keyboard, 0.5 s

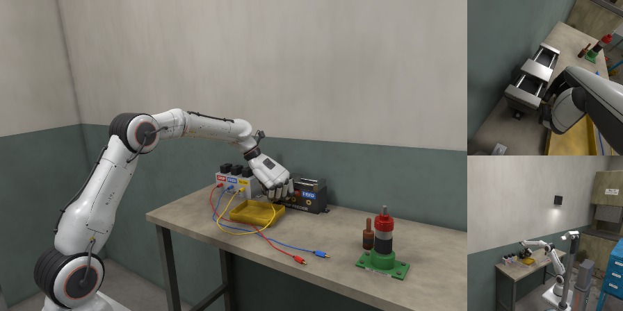R 128 462 1117, 4 96 29, 76 16 -63, 0, tips 21 52 154, 26 77 158, 9 64 89, -14 61 80, -31 59 73. Base. Camera 1355, -2 24 97, 100 8 0

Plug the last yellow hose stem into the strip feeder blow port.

> d2 r1 w5
